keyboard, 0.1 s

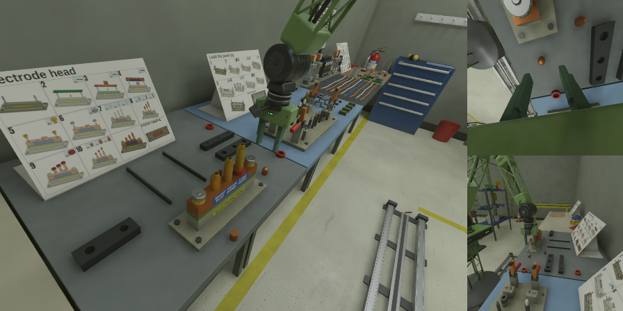R 143 340 587, 0 100 0, -79 0 62, 49. Base. Camera 446, 7 55 83, 99 -12 0

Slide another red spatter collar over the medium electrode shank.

> d13 f6 w18
